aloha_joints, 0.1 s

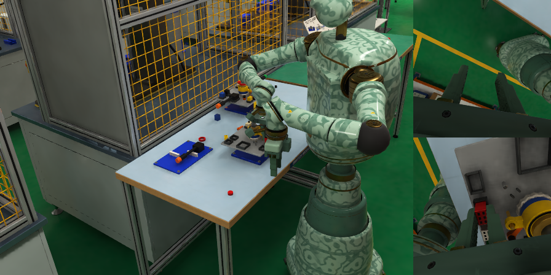R joints 77 23 -92 120 110 -108 85, 310 -45 113, -7 2 -100, 72 -69 -7, 15. L joints 89 74 -84 125 126 -112 59, 368 330 211, 0 0 -100, -48 -88 0, 43. Torso joints 389. Base. Camera 661 1474 990, -6 -87 -49, -99 10 -7
[1.556, 1.294, -1.461, 2.178, 2.192, -1.950, 1.023, 0.39, 1.338, 0.405, -1.600, 2.097, 1.920, -1.892, 1.492, 0.13, 0.389, 0.000, 0.000, 0.000]

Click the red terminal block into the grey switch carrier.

[1.556, 1.293, -1.461, 2.179, 2.192, -1.950, 1.023, 0.39, 1.336, 0.399, -1.621, 2.122, 1.864, -1.897, 1.530, 0.00, 0.389, 0.000, 0.000, 0.000]
